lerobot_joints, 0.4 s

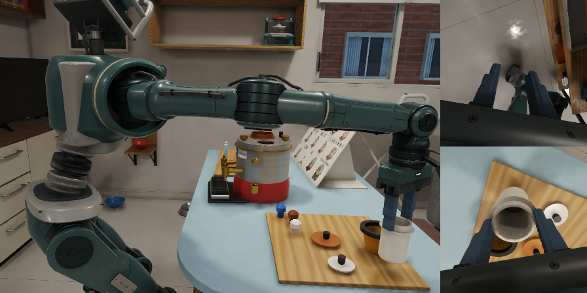R joints 99 72 -109 49 -81 84 -110, 427 -659 129, 0 0 -100, -100 7 0, 52. L joints 89 78 -80 107 93 -98 -130, 402 401 192, 0 0 -100, 35 -94 0, 34. Torso joints 337. Base. Camera -229 -949 428, 56 79 -24, 82 -58 2
{"right_j1.pos": 99.4, "right_j2.pos": 72.2, "right_j3.pos": -109.1, "right_j4.pos": 48.9, "right_j5.pos": -81.2, "right_j6.pos": 84.3, "right_j7.pos": -110.2, "right_grip.pos": 47, "left_j1.pos": 89.2, "left_j2.pos": 78.2, "left_j3.pos": -80.2, "left_j4.pos": 107.2, "left_j5.pos": 92.7, "left_j6.pos": -98.4, "left_j7.pos": -130.3, "left_grip.pos": 31, "t1.pos": 336.6, "forward.pos": 0.0, "left.pos": 0.0, "turn_left.pos": 0.0}

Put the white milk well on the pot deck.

{"right_j1.pos": 111.5, "right_j2.pos": 73.3, "right_j3.pos": -104.6, "right_j4.pos": 59.1, "right_j5.pos": -87.9, "right_j6.pos": 98.2, "right_j7.pos": -100.8, "right_grip.pos": 44, "left_j1.pos": 89.2, "left_j2.pos": 78.3, "left_j3.pos": -80.2, "left_j4.pos": 107.2, "left_j5.pos": 92.7, "left_j6.pos": -98.4, "left_j7.pos": -130.3, "left_grip.pos": 31, "t1.pos": 336.6, "forward.pos": 0.1, "left.pos": 0.1, "turn_left.pos": 0.0}
